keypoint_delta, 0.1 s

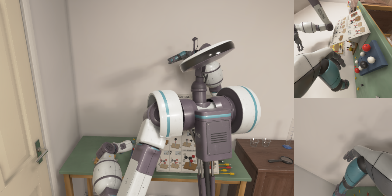R 171 215 1467, -93 38 2, 7 13 99, 119, tips 21 -14 152, 30 130 154, 6 130 155. L -136 771 1214, -11 54 83, -91 29 -31, 49, tips 21 -23 153, 34 -93 155, 9 -93 155. Base. Camera 926, 0 32 95, 100 -1 0

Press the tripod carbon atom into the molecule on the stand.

R500500500t500500500 L544530498488502495489489509t500500500i500501500m500500500 B500500500
